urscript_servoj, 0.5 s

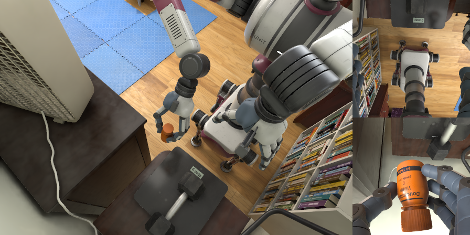R joints 127 35 53 118 65 50 172, 587 -122 327, 63 13 -77, -21 98 0, 34, tips 0 -25 144, 23 22 146, 0 27 147, -23 19 146. L joints 157 -11 16 75 3 -78 109, 527 65 500, 0 0 -100, 0 -100 0, 126, tips 0 76 145, 23 -74 147, 0 -74 147, -23 -74 147. Torso joints 248. Camera 780 45 964, -36 -26 -90, -66 75 5
servoj([2.2240, 0.6061, 0.9251, 2.0610, 1.1428, 0.8767, 3.0037]) # right
rq_move(186) # right
set_thumb([0.000, -0.025, 0.144]) # right
set_index([0.023, 0.022, 0.146]) # right
set_middle([0.000, 0.027, 0.147]) # right
set_ring([-0.023, 0.019, 0.146]) # right
servoj([2.7442, -0.1897, 0.2853, 1.3022, 0.0456, -1.3683, 1.9001]) # left
rq_move(0) # left
set_thumb([0.000, 0.076, 0.145]) # left
set_index([0.023, -0.074, 0.147]) # left
set_middle([0.000, -0.074, 0.147]) # left
set_ring([-0.023, -0.074, 0.147]) # left
set_torso([0.248])

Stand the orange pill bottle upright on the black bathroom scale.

servoj([1.7851, 0.6505, 1.0998, 2.0721, 0.7630, 0.9472, 3.0092]) # right
rq_move(216) # right
set_thumb([0.000, -0.017, 0.142]) # right
set_index([0.023, 0.018, 0.145]) # right
set_middle([0.000, 0.015, 0.144]) # right
servoj([2.7436, -0.1897, 0.2856, 1.3009, 0.0459, -1.3694, 1.9001]) # left
